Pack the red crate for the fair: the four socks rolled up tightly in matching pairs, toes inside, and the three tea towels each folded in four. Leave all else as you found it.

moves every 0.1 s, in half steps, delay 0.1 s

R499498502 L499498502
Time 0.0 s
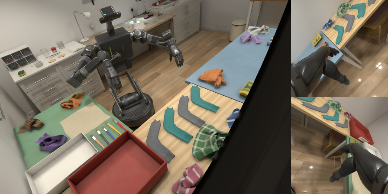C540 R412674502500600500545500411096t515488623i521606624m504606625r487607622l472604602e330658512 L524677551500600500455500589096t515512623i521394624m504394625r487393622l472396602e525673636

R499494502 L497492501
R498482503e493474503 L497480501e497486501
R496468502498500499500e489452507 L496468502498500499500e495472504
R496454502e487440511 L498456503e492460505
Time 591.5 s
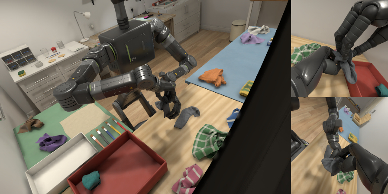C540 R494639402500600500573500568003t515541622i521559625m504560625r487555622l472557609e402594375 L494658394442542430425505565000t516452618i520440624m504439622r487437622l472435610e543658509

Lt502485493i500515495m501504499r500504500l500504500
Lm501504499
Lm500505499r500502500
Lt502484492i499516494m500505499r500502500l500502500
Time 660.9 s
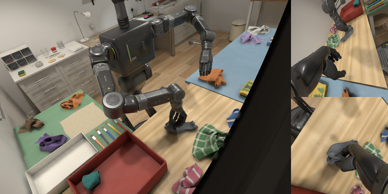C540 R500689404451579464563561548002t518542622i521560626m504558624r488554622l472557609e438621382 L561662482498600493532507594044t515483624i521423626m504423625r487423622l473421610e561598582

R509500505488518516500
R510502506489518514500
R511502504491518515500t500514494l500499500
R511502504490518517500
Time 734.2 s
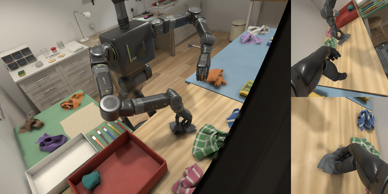C540 R512695408468595495593533515009t515534624i521557625m504559625r487557622l472558610e433624382 L556664475497600494542507591062t515492624i521415625m504415625r487414622l472412610e566599574

Rt500505500i500495500m500496500r500495500l500494500
Rt499505500i500494500m500495500r500495500l500494499
R499496502501500498500t499505500i500494499m500495500r500495500
R497492501501500494500t500506500i500495499m500495500r500496500
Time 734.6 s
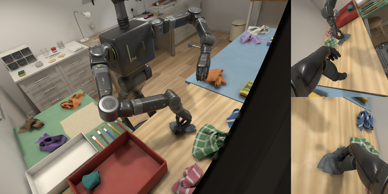C540 R512695407469595495594531515000t515539625i521551626m504554625r487551622l472550609e432625382 L556664475497600494542507591062t515492624i521415625m504415625r487414622l472412610e566599574

R496486500502500489500t500507500m500495500
R496480500503502483500m500495500
R497474501503502479500t501506498m500498499
R498474499503502476500t501514496i499492497m501495498
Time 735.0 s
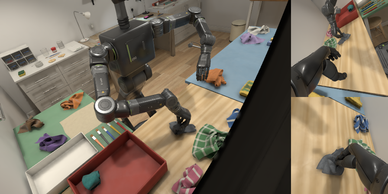C540 R512692408478598497597522514000t515540626i522550626m504551627r487547622l472549609e428624381 L556664475497600494542507591062t515492624i521415625m504415625r487414622l472412610e566599574

R500474500503502472500t502519493i498489496m501494497
R500480500503502472500t502520493m501493497
R500486500505504473500
R502494501505504473500i499489496
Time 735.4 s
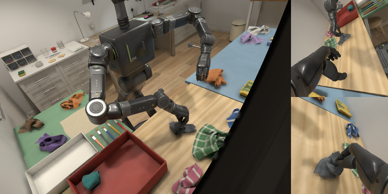C540 R514688408498600499599502513000t515541626i520549625m504551627r487547622l472549609e418625380 L556664475497600494542507591062t515492624i521415625m504415625r487414622l472412610e566599574

R502498501503502472500
R502500501503502472500
R503500502503502472500
R505502499503504472500
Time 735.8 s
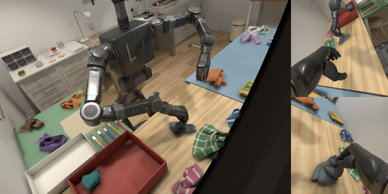C540 R515687408518598502598482511000t515541626i520549625m504551627r487547622l472549609e410630381 L556664475497600494542507591062t515492624i521415625m504415625r487414622l472412610e566599574

R507504500503504472500
R507506500502502473500
R509506501502502473500
R509506501504502474500
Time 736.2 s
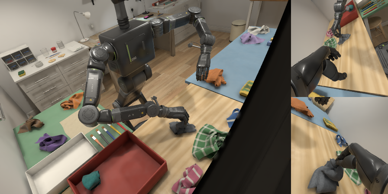C540 R518688408537593503592462509000t515541626i520549625m504551627r487547622l472549609e403636385 L556664475497600494542507591062t515492624i521415625m504415625r487414622l472412610e566599574

R508508502503502476500
R507508500501502482500
R504506500501502487500
hold
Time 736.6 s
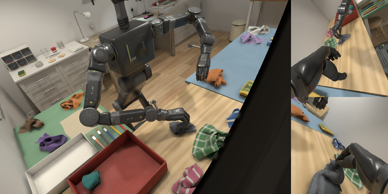C540 R520690408551586504586449506000t515541626i520549625m504551627r487547622l472549609e400644391 L556664475497600494542507591062t515492624i521415625m504415625r487414622l472412610e566599574

hold
hold
hold
hold
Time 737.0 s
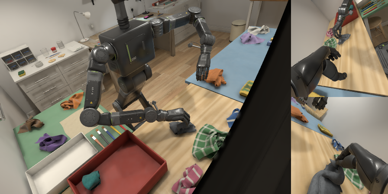C540 R520690408553585504585447506000t515541626i520549625m504551627r487547622l472549609e399646393 L556664475497600494542507591062t515492624i521415625m504415625r487414622l472412610e566599574

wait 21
R500504500
R500510500499498502500
R498516499
R499520497500498504500
R500522500501498510500
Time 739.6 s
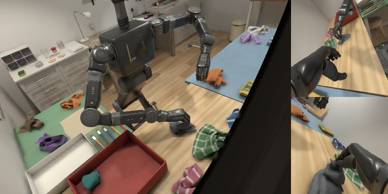C540 R521692408552585504585448507000t515541626i520549625m504551627r487547622l472549609e400646392 L556664475497600494542507591062t515492624i521415625m504415625r487414622l472412610e566599574

R500516500498496515500
R500516500497496521500
R498514499497496524500
R498510499499496525500
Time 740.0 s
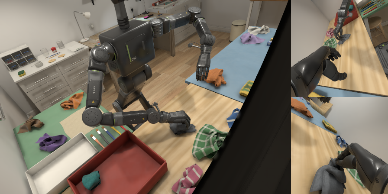C540 R520697408543590504590457510000t515541626i520549625m504551627r487547622l472549609e405642389 L556664475497600494542507591062t515492624i521415625m504415625r487414622l472412610e566599574

R496508500497496524500
R496504500498496520500e531462479
R497502501498496515500
R501498498499498518500t502514495i500494497m500496497r500502500l500502501
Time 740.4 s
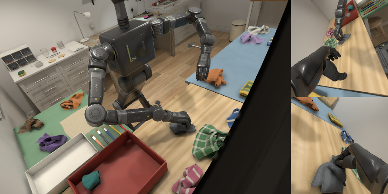C540 R519699409527596503595473513000t515541626i520549625m504551627r487547622l472549609e412634384 L556664475497600494542507591062t515492624i521415625m504415625r487414622l472412610e566599574

R502498501497498524500t501503497i501502499m500502498r500507500l499506501
R503496499495498527500t500496499i501506500m500505499r500510501l502507500
R503496499496500530500t500494499i500508501m500505499r500508500l501506500
R503494499496500530500t500493500i500504500m500505500l500506500
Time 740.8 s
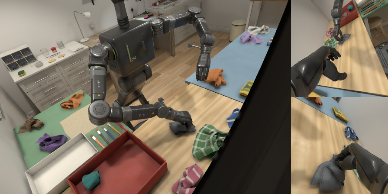C540 R519699408511599502598489515000t515542624i521553625m504554625r487553622l472554610e420628381 L556664475497600494542507591062t515492624i521415625m504415625r487414622l472412610e566599574

R502496501494498529500t500496500i500502500m500502500l499504500
R503496502494498529500t500499500
R504496500496500530500t500498500i500503500m500502500r500503500l500504500
R502496501497500528500
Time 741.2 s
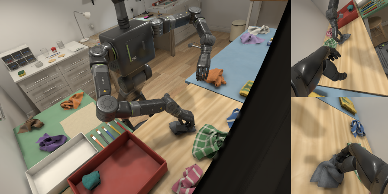C540 R519699408489599498598511515007t515536624i521557625m504558625r487557622l472560609e431623381 L556664475497600494542507591062t515492624i521415625m504415625r487414622l472412610e566599574

R500496500496500526500e547478507
R500496500494500525500m500501500
R500496500494500525500t500497500i500503500m500503500r500503500l500502500
R497496501498500520500m500503500l500503500
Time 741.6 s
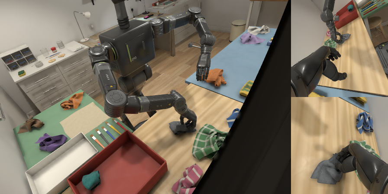C540 R519698408469595495594531515011t515534624i521560625m504560625r487560622l472563609e441619383 L556664475497600494542507591062t515492624i521415625m504415625r487414622l472412610e566599574

R497496498497500512500l500502500
R495496497499500506500t500496500i500504500m500504500r500504500l500504500
Ri500502500m500502500r500503500l500502500
R493496500501500503500t501494500i500505500m500505500r500505500l500505500
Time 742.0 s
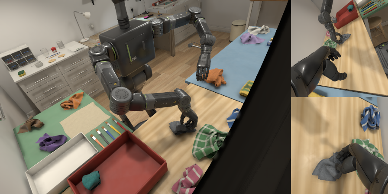C540 R519698408459591494590541514017t514531624i521563625m504563625r487563622l472566609e446617384 L556664475497600494542507591062t515492624i521415625m504415625r487414622l472412610e566599574

R493498500
R493500500500500493500
R491500499502500485500t500499500
R491500499503500488500
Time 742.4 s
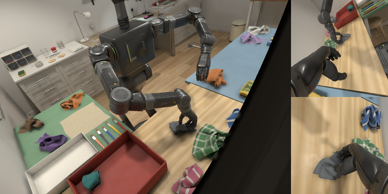C540 R518698408460591494590541514027t515525624i521568625m504568625r487568622l472570609e445617384 L556664475497600494542507591062t515492624i521415625m504415625r487414622l472412610e566599574

R496498500
hold
hold
R501496498499496506500t500497500i500503500m500503500r500503500l500503500
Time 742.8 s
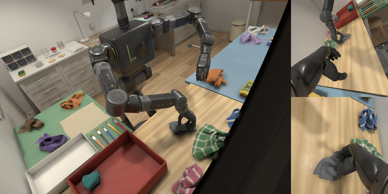C540 R517698408465593495592536515028t515525624i521568625m504568625r487568622l472571609e442618383 L556664475497600494542507591062t515492624i521415625m504415625r487414622l472412610e566599574

R500494496497492512500
R502494497497490517500i500503500m500503500
R501494498497490517500
R501496498497486512500
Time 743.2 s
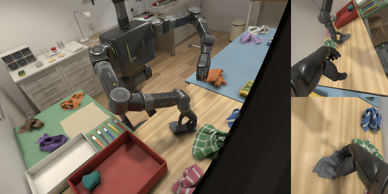C540 R518697407458590492589543518033t515523624i521571625m504571625r487571622l472573609e446617384 L556664475497600494542507591062t515492624i521415625m504415625r487414622l472412610e566599574

R499496497497482505500
R499498497498478503500
R498498496500480500500
R495502497503488490500
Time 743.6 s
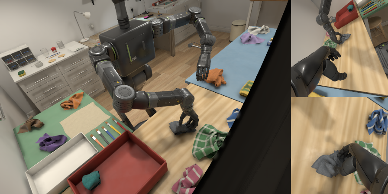C540 R518697407454587484583549528034t515522624i521571625m504571625r487571622l472573609e450616386 L556664475497600494542507591062t515492624i521415625m504415625r487414622l472412610e566599574

R492504498508496479500
R489506498512500472500
R492504498512500472500e446510481
R494502499507500481500
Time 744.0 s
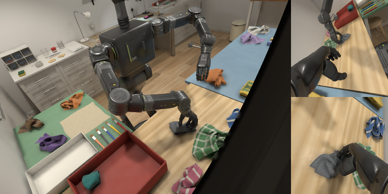C540 R518698406466593486586537535034t515522624i521571625m504571625r487571622l472573609e443619383 L556664475497600494542507591062t515492624i521415625m504415625r487414622l472412610e566599574

hold
hold
hold
hold
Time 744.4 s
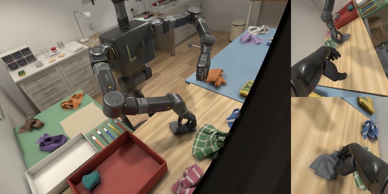C540 R517698406474596489589528536034t515522624i521571625m504571625r487571622l472573609e438619382 L556664475497600494542507591062t515492624i521415625m504415625r487414622l472412610e566599574

R494496499504500493500t500501500r500497500l500496500
R490494497508500484500t500508499i500496500m500498500r500495500l500495500
R489494496508500479500t501515497i500493499m500496499
R490494497506500483500t501519495i500490498m500495499r500497500l501497500
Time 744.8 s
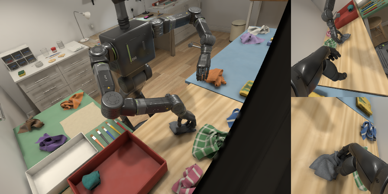C540 R517698406479597492590522537032t515524624i521571625m504571625r487569622l472570609e435620381 L556664475497600494542507591062t515492624i521415625m504415625r487414622l472412610e566599574

R491498499503500495500t501515496i499491498m500495499r500497500l501497500
R494500499500500504500t501509497m500496499r500497500l500497500
R494502499496500511500t501505499i500496499m500496499r500496500l500496500
R495502497493500515500i500497500m500496500
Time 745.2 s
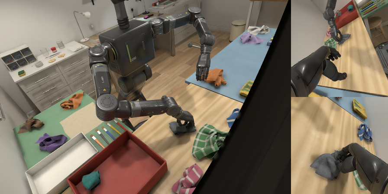C540 R516698406485599494591516537005t516543620i520560623m504565624r487565622l473566609e431621380 L556664475497600494542507591062t515492624i521415625m504415625r487414622l472412610e566599574

R497502498490500520500t500503500r500497500l500497500
R496502500489500526500i500497500m500497500r500497500l500498500
R497504501489500531500t500504499i500496499m500497499r500497500l500497500
R498504499489500531500t500504499i500496499r500497500l500497500
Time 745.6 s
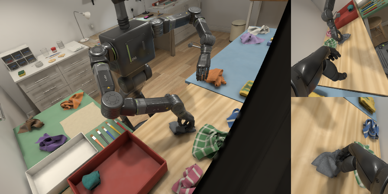C540 R515699405470595488588532536000t517545620i521558624m504561624r487561622l472563609e438619381 L556664475497600494542507591062t515492624i521415625m504415625r487414622l472412610e566599574

R496502500487500529500t500504499i500496499m500497500r500497500l500497500
R497498498487500525500
R496498500493500515500t501504499i500495499m500498500l500498500e531488511
Rt501505499m500498500r500498500
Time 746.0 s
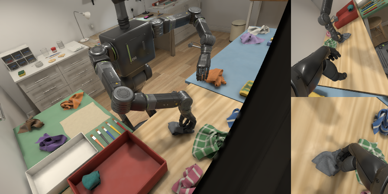C540 R514699405451585480579553532000t516547620i521557624m504558624r487557622l472559609e449617385 L556664475497600494542507591062t515492624i521415625m504415625r487414622l472412610e566599574

Ri500494498l500498500
Rt501506498m500498500r500498500l500498500
Ri499493498m500497500r500498500l500498500
hold
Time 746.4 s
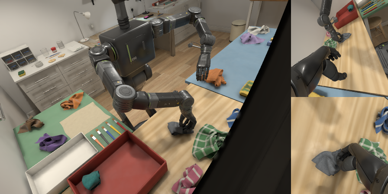C540 R513699405449584480578555531000t516547620i521556624m504557624r487555622l472557609e450616386 L556664475497600494542507591062t515492624i521415625m504415625r487414622l472412610e566600574

Rt501506498
Rt501507497i500492497r500499500l500499500
R498498499m500498499r500498500l500498500
hold
Rt501507497
hold
R498494499t501505499i499493498r500501500l500501500
R499486495499500502500t500498501i499497499m500501501r500503500l500503500
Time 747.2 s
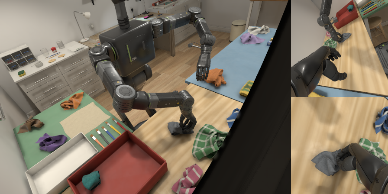C540 R514699405449584480578555531000t516548620i522556625m504554624r487552622l472554609e450616386 L556664475497600494542507591062t515492624i521415625m504415625r487414622l472412610e566600574

R496480488502500497500t499486503i500506500m500508501r500510500l500507500
R490480485506500487500t499482504i500509501m500511502r500511500l500511500
R485486482508500479500t500487503i500506501m500507501r500508500l500507500
R484490484511500474500t500488501i500508501m500508501r500509500l500510500
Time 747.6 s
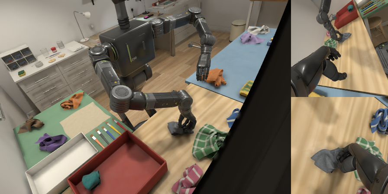C540 R513696402454587482581549533013t515534624i521562625m504562625r487562622l472563610e447615384 L556664475497600494542507591062t515492624i521415625m504415625r487414622l472412610e566600574

R487496487511500474500t500491500i500508500m500508500r500509500l501509500
R491502492510500476500t500495500i500504500m500504500r500504500l500505500
R492504498507500481500l500501500
R491504499507500485500i500499500m500499500r500499500l500500499
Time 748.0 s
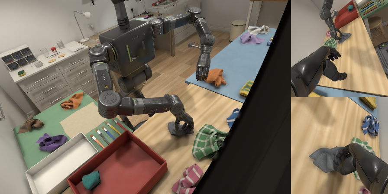C540 R512696400471595488588532536029t515525625i521569626m504569625r487570622l472571610e435617380 L556664475497600494542507591062t515492624i521415625m504415625r487414622l472412610e566600574

R494502499504500489500
Rl500501500
Rt500499500
hold
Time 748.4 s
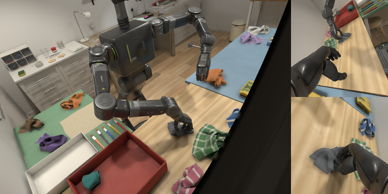C540 R511697400477597491590525536028t515525625i521568626m504568625r487569622l472572609e429618379 L556664475497600494542507591062t515492624i521415625m504415625r487414622l472412610e566600574

hold
Rt500502500i500499500m500499500r500499500l500499500
R498498499499500502500l500498500
Rt500504500i500497500m500497500r500497500l500497500
R499498502498500503500t500505499m500499500r500493500l500493500
R499500502500500504500t501511497i500494498m500497499l500493500
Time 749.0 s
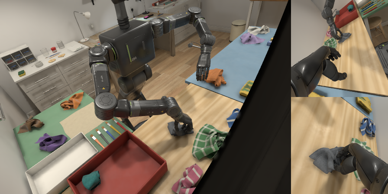C540 R511697400476596490589526536024t515528625i521566626m504566625r487567622l472569609e430618379 L556664475497600494542507591062t515492624i521415625m504415625r487414622l472412610e566600574

R502500501500500504500t501516495i500491497m500496498r500494500l501494500
R502498501497500505500
R499498502497500505500m500497499
R499498502497500505500t500500501i500500501m500499501l500499500
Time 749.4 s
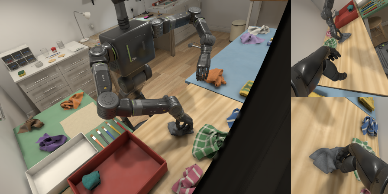C540 R512697400472595488588530536002t516543620i521558623m504562624r487560622l473562609e433618379 L556664475497600494542507591062t515492624i521415625m504415625r487414622l472412610e566600574

R500498500497500505500t499491505i500503503m500499502r500495500l500495500
R500498500498500503500t499492504i500502502m500498501
R498498499501500503500t499497503i500499501m500496501r500494500l500494500
R497498501t500503500i500495500m500495500r500494500l500494500
